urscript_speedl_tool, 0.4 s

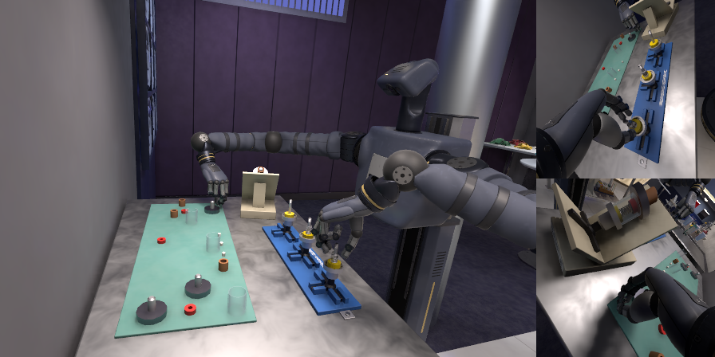R -149 395 1066, 0 100 0, 67 0 -74, 8, tips 15 35 124, 24 58 125, 6 57 125, -10 40 65, -21 39 59. L 168 312 598, 0 100 0, 84 0 -54, 25, tips 15 -26 125, 24 -66 125, 6 -66 125, -10 -41 61, -22 -39 55. Base. Camera 1281, 2 27 96, 100 -8 0

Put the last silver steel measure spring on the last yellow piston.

speedl(in_tool([0.001, 0.007, -0.120, 0.00, 0.00, 0.02]), a=5) # right
rq_move(255) # right
set_thumb([0.000, 0.003, -0.002]) # right
set_index([-0.001, -0.007, -0.003]) # right
set_middle([0.000, -0.007, -0.003]) # right
set_ring([0.000, 0.000, -0.006]) # right
set_little([0.002, 0.003, -0.008]) # right
speedl(in_tool([-0.042, -0.034, -0.078, 0.00, 0.00, -0.02]), a=5) # left
rq_move(175) # left
set_thumb([0.000, 0.000, 0.000]) # left
set_index([0.000, 0.002, 0.000]) # left
set_middle([0.000, 0.000, 0.000]) # left
set_ring([0.000, 0.000, 0.006]) # left
set_little([-0.001, 0.000, 0.007]) # left
set_base([0.000, 0.000, 0.000])
